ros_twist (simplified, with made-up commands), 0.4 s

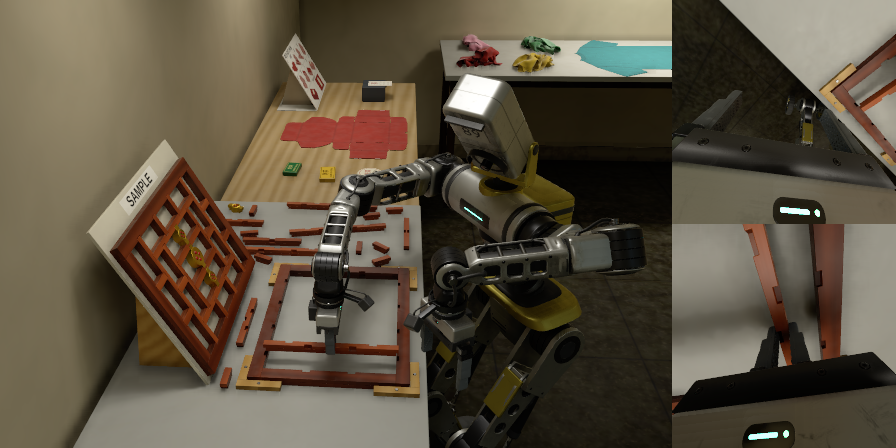R 516 59 48, 0 0 -100, 50 87 0, 16. L 412 351 179, 0 0 -100, 0 -100 0, 110. Base. Camera 1000 1195 1028, -36 -80 -48, -91 42 -2

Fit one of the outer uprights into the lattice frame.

right_twist: {linear: {x: 0.000, y: 0.002, z: -0.032}, angular: {x: 0.00, y: 0.00, z: 0.00}}
right_gripper: {position: 0.000}
left_twist: {linear: {x: 0.000, y: 0.000, z: 0.000}, angular: {x: 0.00, y: 0.00, z: 0.00}}
left_gripper: {position: 0.110}
cmd_vel: {linear: {x: 0.000, y: 0.000}, angular: {z: 0.000}}
